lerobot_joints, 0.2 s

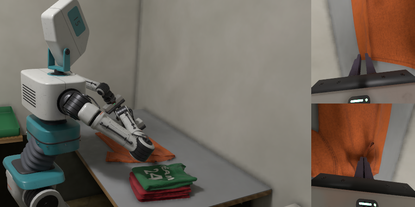R joints 49 40 -65 126 31 -94 169, 472 -146 37, 54 0 -84, 83 -14 54, 2. L joints 87 48 -98 111 54 -59 -23, 570 165 77, 57 -16 -81, -81 6 -58, 17. Torso joints 322. Base. Camera -509 -1384 725, 62 74 -27, 78 -63 8
{"right_j1.pos": 49.2, "right_j2.pos": 40.2, "right_j3.pos": -65.5, "right_j4.pos": 126.3, "right_j5.pos": 30.9, "right_j6.pos": -94.0, "right_j7.pos": 168.7, "right_grip.pos": 2, "left_j1.pos": 87.1, "left_j2.pos": 48.4, "left_j3.pos": -97.9, "left_j4.pos": 110.8, "left_j5.pos": 53.9, "left_j6.pos": -59.0, "left_j7.pos": -22.6, "left_grip.pos": 13, "t1.pos": 322.5, "forward.pos": 0.0, "left.pos": 0.0, "turn_left.pos": 0.0}

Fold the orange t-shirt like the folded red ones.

{"right_j1.pos": 48.9, "right_j2.pos": 40.5, "right_j3.pos": -65.5, "right_j4.pos": 126.6, "right_j5.pos": 30.3, "right_j6.pos": -93.6, "right_j7.pos": 168.9, "right_grip.pos": 1, "left_j1.pos": 88.6, "left_j2.pos": 43.5, "left_j3.pos": -95.5, "left_j4.pos": 106.2, "left_j5.pos": 63.7, "left_j6.pos": -60.6, "left_j7.pos": -26.4, "left_grip.pos": 7, "t1.pos": 322.3, "forward.pos": 0.0, "left.pos": 0.0, "turn_left.pos": 0.0}
